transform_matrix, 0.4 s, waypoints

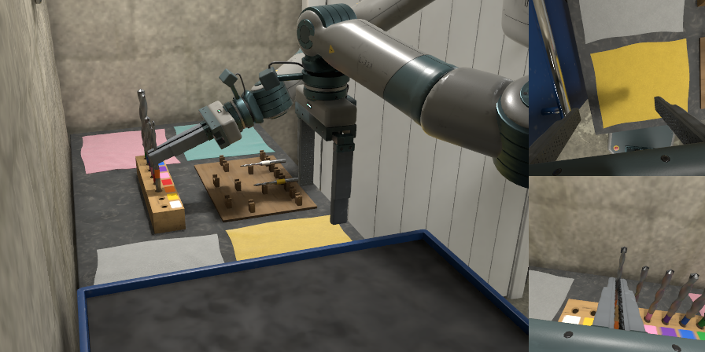R 824 1 922, 90 23 -37, 25 -97 0, 7. L 531 263 954, 0 0 -100, 25 -97 0, 128. Camera 656 1120 1378, -4 -91 -41, -100 4 -1
right matrix: 0.362 0.250 0.898 0.824 0.092 -0.968 0.233 0.001 0.928 -0.002 -0.374 0.922; gripper: 0.007
left matrix: 0.969 0.249 0.001 0.531 0.249 -0.969 -0.003 0.263 0.000 0.003 -1.000 0.954; gripper: 0.128

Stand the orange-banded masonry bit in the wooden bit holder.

right matrix: 0.362 0.250 0.898 0.824 0.092 -0.968 0.233 0.001 0.928 -0.002 -0.373 0.910; gripper: 0.000
left matrix: 0.969 0.248 0.001 0.531 0.248 -0.969 -0.003 0.263 0.000 0.003 -1.000 0.954
